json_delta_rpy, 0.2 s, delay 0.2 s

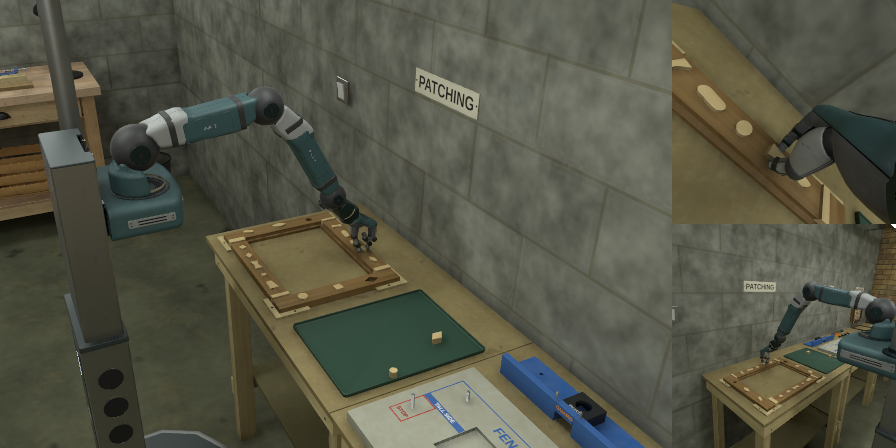R 711 25 38, 1 -1 -100, 100 3 1, 4, tips 16 32 125, 16 60 125, 6 44 69. Base. Camera -216 -1594 1073, 41 79 -46, 89 -45 0

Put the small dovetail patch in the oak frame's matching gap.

{"arm": {"grip": 0.13, "thumb": {"thumb_x": 0.1, "thumb_y": -5.1, "thumb_z": 0.1}, "index": {"index_x": 0.0, "index_y": 5.4, "index_z": 0.0}}}
